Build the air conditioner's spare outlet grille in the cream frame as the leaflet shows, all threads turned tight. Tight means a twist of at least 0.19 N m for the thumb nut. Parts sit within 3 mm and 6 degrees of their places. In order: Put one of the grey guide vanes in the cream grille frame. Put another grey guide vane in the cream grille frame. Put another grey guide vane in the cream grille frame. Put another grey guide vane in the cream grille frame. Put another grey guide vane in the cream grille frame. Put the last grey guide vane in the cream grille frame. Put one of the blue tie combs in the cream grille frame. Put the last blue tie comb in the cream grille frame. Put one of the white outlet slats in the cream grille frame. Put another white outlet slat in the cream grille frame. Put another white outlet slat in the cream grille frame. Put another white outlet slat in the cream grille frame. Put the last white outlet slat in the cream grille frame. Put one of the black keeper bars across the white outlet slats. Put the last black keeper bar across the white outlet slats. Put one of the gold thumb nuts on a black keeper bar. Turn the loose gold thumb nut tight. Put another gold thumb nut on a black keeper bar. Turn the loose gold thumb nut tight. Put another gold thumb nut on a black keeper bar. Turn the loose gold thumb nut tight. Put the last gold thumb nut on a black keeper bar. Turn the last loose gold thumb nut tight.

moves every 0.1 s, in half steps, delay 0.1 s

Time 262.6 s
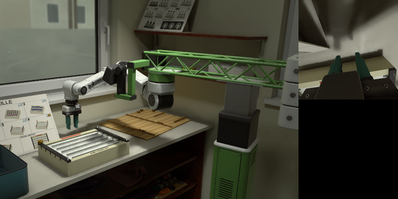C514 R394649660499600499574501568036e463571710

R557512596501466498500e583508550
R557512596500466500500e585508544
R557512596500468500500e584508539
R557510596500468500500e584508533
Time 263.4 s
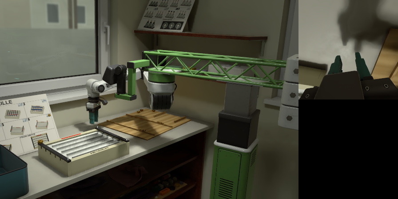C514 R420654704500600499531501595036e498575727

R559508596501468498500e574510510
R559508596503468500500e569512506
R559506593502466501500e569510503
R561506594500466500500e563512501
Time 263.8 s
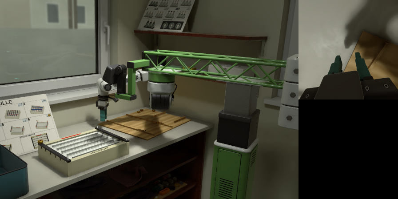C514 R432655724500600500508500600036e514577730

R561506594500468500500e557512499
R561508594501468498500e551510497
R561506594501468498500e547510496
R561504594500468500500e541514497
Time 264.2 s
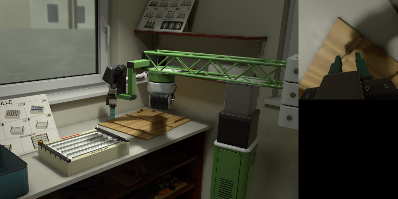C514 R445657744500600500484500599036e527580730

R561504594500466500500e535518497
R562504593503466500500e527516498
R562502593503468500500e521516499
R563500594500468500500e517514498
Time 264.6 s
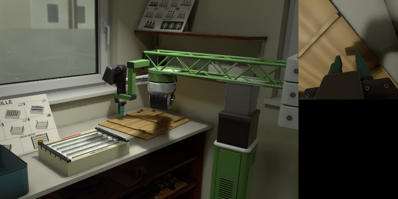C514 R458658764500600500461500592036e535583729

R563500591500466500500e511512499
R564498589503466500500
R566496591503466500500
R566498591500468500500
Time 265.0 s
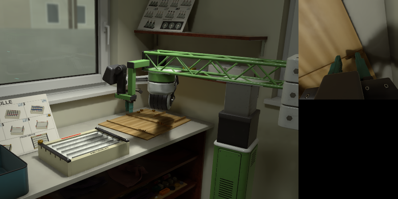C514 R472658784500600500441500580036e537586729

R563498585500468500500e479514507
R556500578501470498500e472512506
R541500561503478500500e471510508
R527504540501486498500
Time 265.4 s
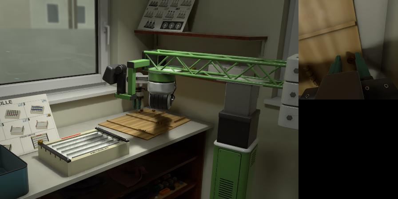C514 R484658801500600500425500566036e534590730

R514500518501492498500
hold
R500500500
hold
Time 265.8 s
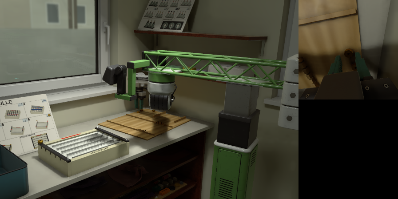C514 R487658805500600500421500562036e531592731

R500502500
R499518502502500501500
R499534502
R498538499
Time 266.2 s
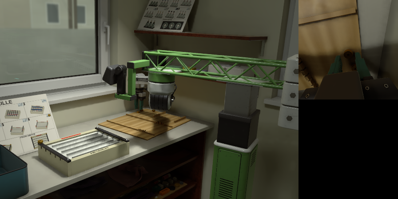C514 R487660805500600500421500562036e531593731

R498530499
R500518500
hold
hold
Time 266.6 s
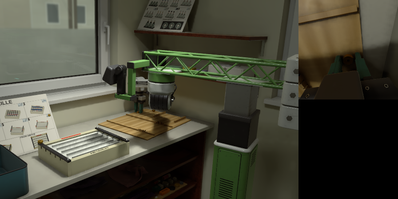C514 R487666805500600501421500562036e531597731

R500498500500500500464
hold
hold
hold
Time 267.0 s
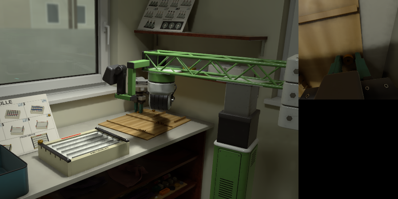C514 R487666805500600501421500562036e531597731

hold
hold
hold
hold
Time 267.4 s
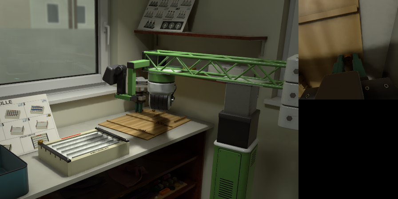C514 R487666805500600501421500562024e531597731

hold
hold
R498480496
R492460488500496500500
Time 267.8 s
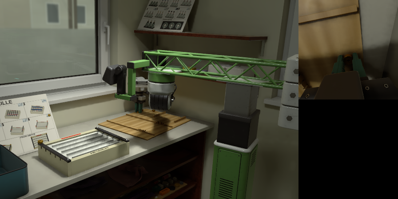C514 R487666805500600500421500562024e531597731

R476446466500488500500e522462495
R459448442500478500500e529456492
R446454424500472500500e532462489
R439468413499468502500e525470491
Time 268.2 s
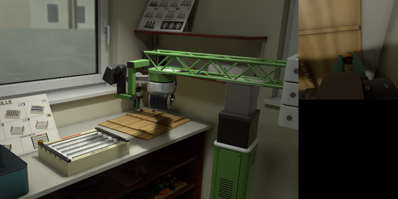C514 R480656796500600501415499553024e535590730

R437476409497466500500e512474494
R435482408497466500500e504476495
R437486406500466500500
R441486404500466500500
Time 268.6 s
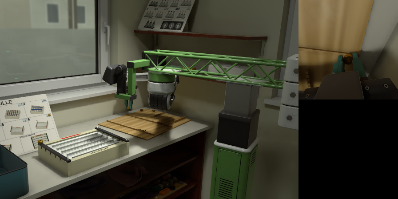C514 R469651779500600501406500534024e538584729

R445488402499468502500e492488501
R446488401497468500500e487482500
R449490401500468500500e483488502
R450490399500468500500e480490502
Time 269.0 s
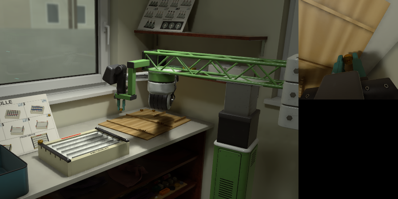C514 R455648756500600501400500507024e537581728

R453490399499470502500e475490503
R454490397497470500500e469490504
R457492397498468499500e463492504
R455492396500468500500e458492505
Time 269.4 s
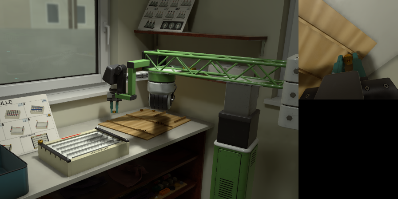C514 R447647737499600500401499487024e532578729

R457492397500470500500e453492504
R458492395499470502500e445492502
R458494395497470500500e440492501
R458492395500470500500
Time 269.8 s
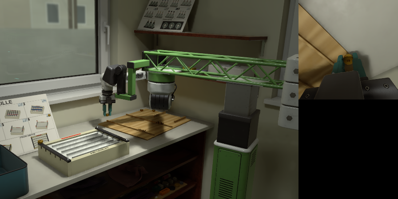C514 R437645712499600500407499462024e522577730

R461492395500470500500
R461492395500470500500e421496493
R461494395497472500500e417494488
R462494393499472502500e414494483
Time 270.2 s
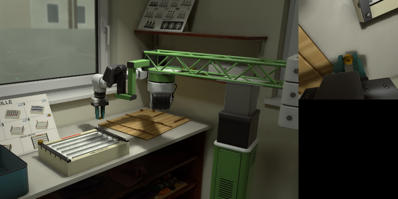C514 R428644690500600500418500443024e507575729

R465492393500470500500e414494480
R465492393500470500500e407494472
R465494393500470500500e405500468
R465494393499470502500e406500461
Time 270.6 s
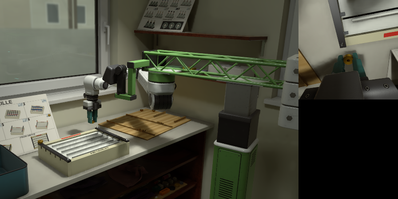C514 R421643667500600500432500427024e488574724

R466494391497470500500e406500454
R469494391498470499500e409500448
R472494391500470500500e411500442
R473494392500470500500e414498434
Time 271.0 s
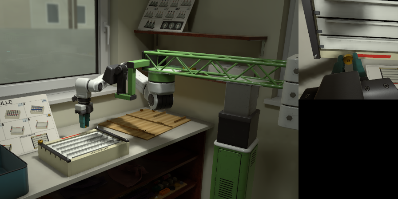C514 R414642644500600500450500413024e468574715

R476496392500470500500
R477496390499470502500
R481496388499470502500e428504423
R486496389500470500500e433502417
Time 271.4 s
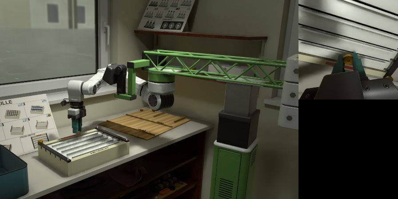C514 R409641621500600500470500405024e450574700

R491498389500470500500e439504413
R497500388499470502500e446504411
R503498387499470502500
R507500388500470500500
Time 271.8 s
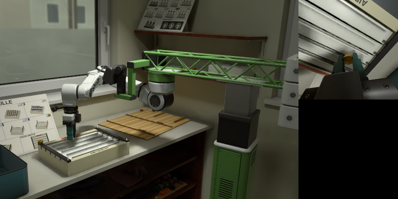C514 R407641597500600500492500400024e437575681

R511502389500470500500
R516504390499472502500e469508404
R515506394499472502500e476504407
R513508403500474500500
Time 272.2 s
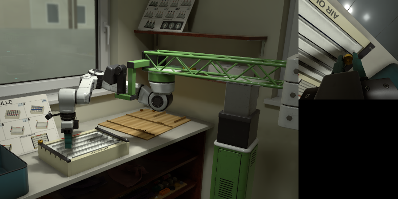C514 R410641577500600500511500401024e429577661

R510512429500482500500
R508512455497488500500
R503506480
R501502493
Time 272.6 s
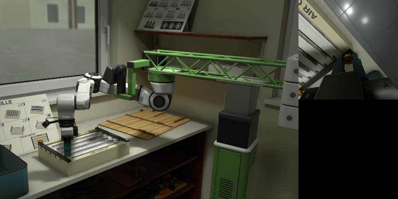C514 R412644561500600500525500403024e426580646

R500500500
hold
hold
Re497516500
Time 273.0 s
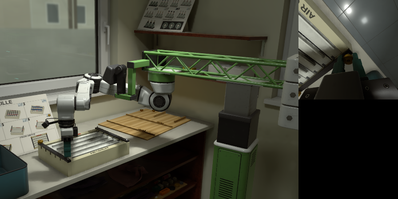C514 R412644560500600499526499403024e426580646

Re493544499
Re493554499
Re494556498
hold
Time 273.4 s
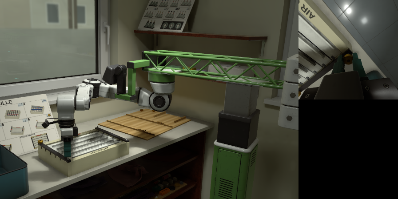C514 R412644560500600499526499403024e425587646

hold
hold
hold
R502502501503500500500
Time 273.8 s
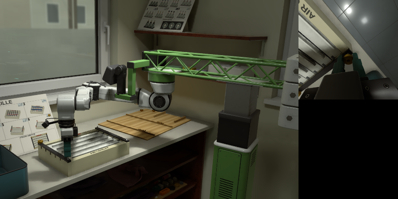C514 R412644560500600499526499403024e424591646

R500504503
R502506501503500500500
R500508500
R500508500
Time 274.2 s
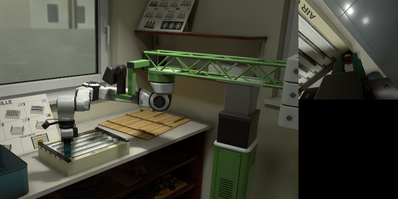C514 R412645561500600501526501403024e424591645

R500508500
R500508500
R500508500
hold
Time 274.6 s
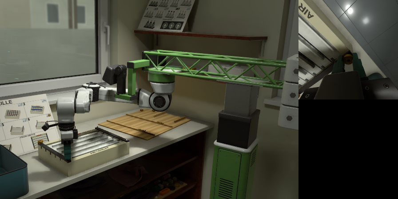C514 R412647560500600501526501403024e424593645

R500502500
hold
hold
R500502500500544500500
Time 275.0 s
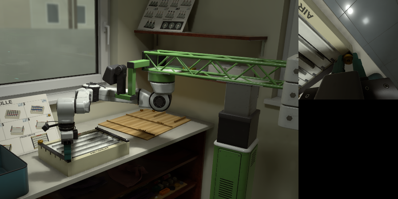C514 R412647561500600501526501403024e424593645

R500502500500588500500
R500502500500608500500
R500502500500612500500e500496500
R500502500500612500500
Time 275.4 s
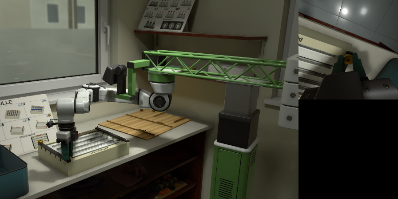C514 R412647561500600501467501406024e424594645

R500502500500612500500e500494500
R500502500500610500500
R500502500500610500500e500492500
R500502500500610500500
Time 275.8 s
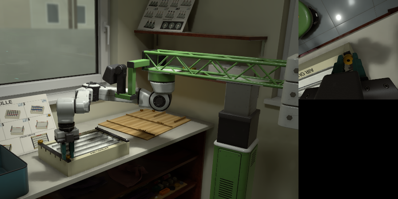C514 R412647561501600500414501449024e424592646

R500502500500612500500e502488501
R498502499500610500500
R498502499500610500500
R498502499500610500500e500492500
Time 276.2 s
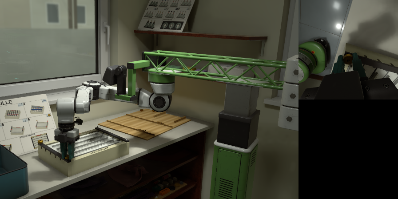C514 R412647561501600500407501536024e424590646

R498502499500610500500
R498502499500610500500
R498502499500610500500e502488501
R498502499499610502500
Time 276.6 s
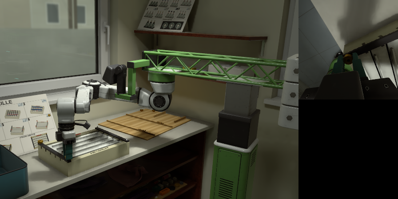C514 R412647561501600499461501592024e424589646

R498502499500610503500
R498502499500610500500e501490498
R498502499500610500500
R497502500500610500500
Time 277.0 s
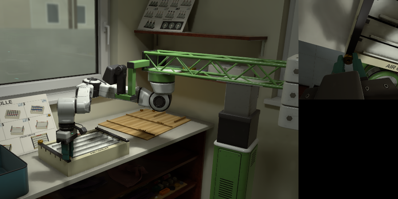C514 R412647560500600499539501592024e425587646

R497502500500602500500e501488498
R497502500500566500500
R497502500502526501500
hold
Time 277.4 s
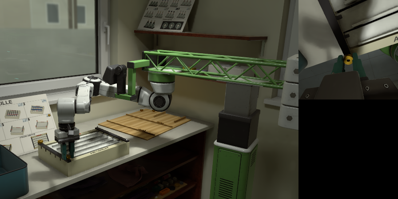C514 R412647560500600500583500555024e425584646

hold
R500500500500500500500
hold
hold
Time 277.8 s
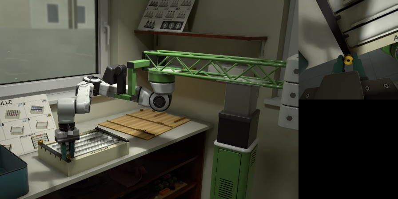C514 R412647560500600500584500555024e425584645

hold
hold
hold
hold
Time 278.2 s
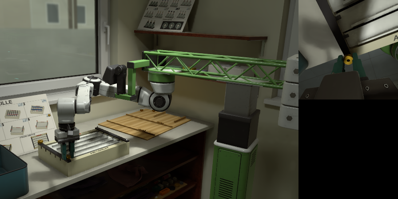C514 R412647560500600500584500555024e425584645

hold
R500500500500500500510
R500500500500500500508
hold
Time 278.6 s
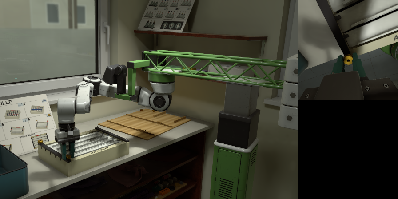C514 R412647560500600500584500555024e425584645

hold
hold
R500500500500470500500
R500502500499426502500
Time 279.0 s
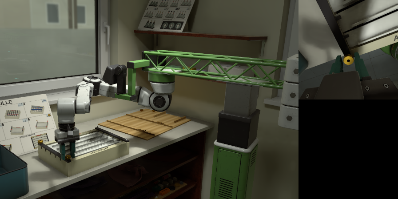C514 R412648560500600500583500556032e425584645

R500502500499396502500e499510504
R500500500500386500500
R500500500501384498500
R500500500500386500500e498512499
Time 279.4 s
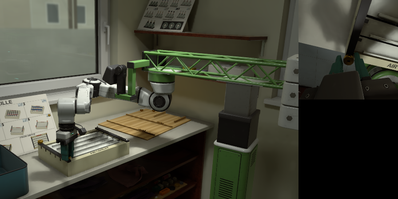C514 R412648560500600499523501597032e425586646

R500498500500386500500
R500498500500384500500e500504500
R501500498500384500500
R502500501500386500500
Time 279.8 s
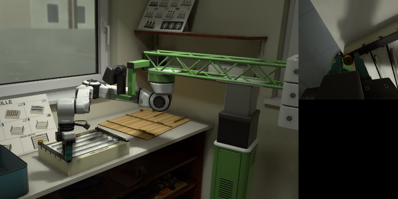C514 R412648560500600499443501582032e424589646

R502500501500386500500e498510499
R500500500500386500500
R501500498500384500500e500502497
R500500500500384500500
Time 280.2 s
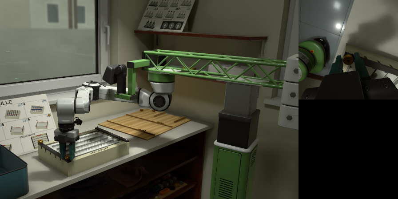C514 R412648560501600500401501513032e424591646

R500498500502386501500
R500500500502386501500e500504497
R500500500500384500500
R499498502500384500500
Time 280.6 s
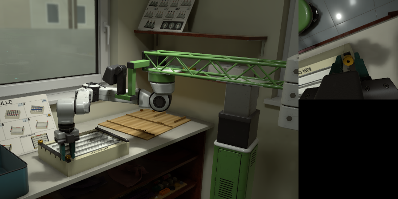C514 R412648560500600501424501435032e424593645

R500500500500386500500e500502500
R502500501500386500500
R502498501500386500500
R500498500500386500500e500504500
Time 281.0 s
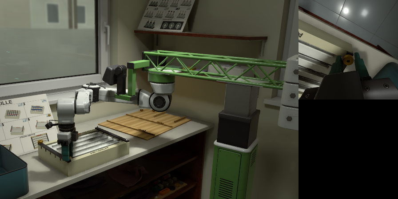C514 R412648560500600501487501401032e424594645

R498500499500384500500
R500500500500384500500e500500500
R500500500500386500500
R500498500500386500500
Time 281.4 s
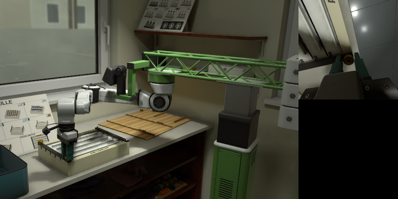C514 R412648561499600501572501431032e424595645

R500500500500414500500e500502500
R500500500500458500500
hold
R500498500500500500489
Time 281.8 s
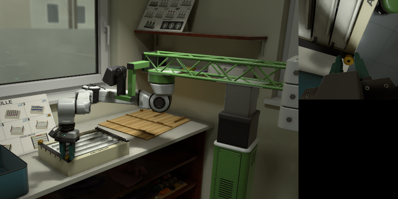C514 R412648561499600500597501474032e424595645

hold
hold
hold
hold
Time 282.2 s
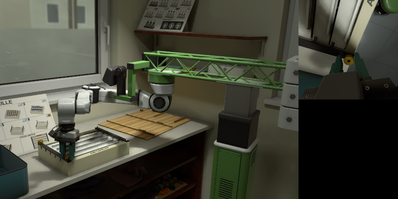C514 R412648561499600500596501474032e424595645

hold
hold
R500500500500530500500
R500500500500574500496
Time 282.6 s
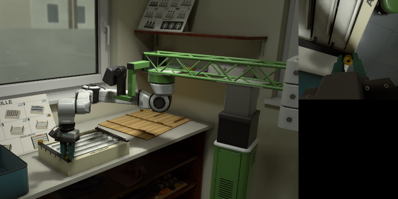C514 R412648561499600500596501472024e424595645

R500500500500604500500e500496503
R500500500500614500500
R500500500500616500500
R500500500500614500500e500494497
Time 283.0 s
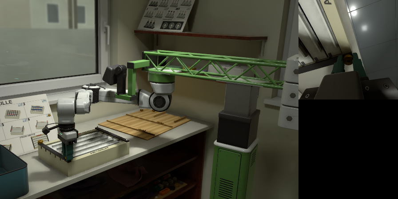C514 R412648561500600501551501414024e424595645

R500500500500614500500
R500500500500614500500e500492497
R500500500502616501500
R500500500502616501500e500492497
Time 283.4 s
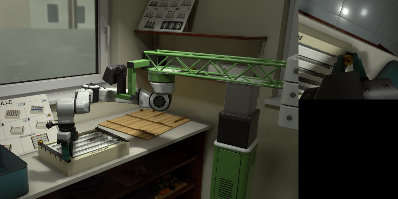C514 R412648561501600500482501402024e424594645

R500500500500614500500
R500500500500614500500e502490501
R500500500500616500500
R500500500500616500500
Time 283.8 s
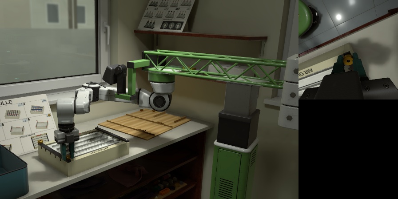C514 R412648561501600500415501448024e424592645

R500498500499614502500e500490503
R498498499499614502500
R498498499500616500500
R498498499500616500500e500492500
